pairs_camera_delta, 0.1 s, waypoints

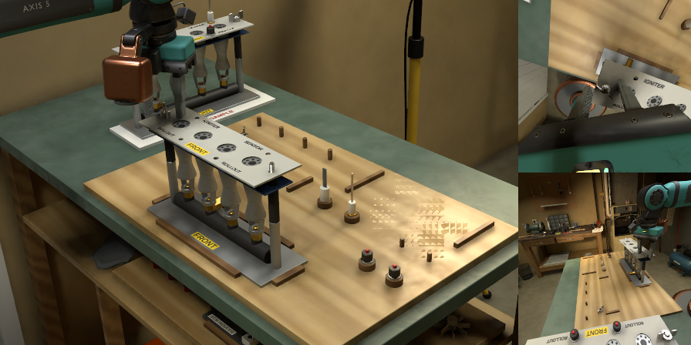R -157 -107 1356, 5 87 48, 95 10 -28, 46. Camera 1608, -5 -87 -48

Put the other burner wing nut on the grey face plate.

position x=-1 y=-18 z=-10
